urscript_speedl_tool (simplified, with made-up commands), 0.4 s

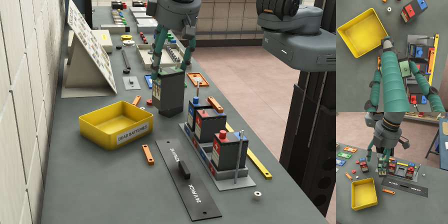R 3 339 946, -15 95 27, 49 -17 86, 82. Camera 561, 2 45 90, 100 -4 0

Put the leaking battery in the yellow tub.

speedl(in_tool([0.211, -0.029, 0.105, 0.07, 0.04, -0.25]), a=5)
rq_move(116)
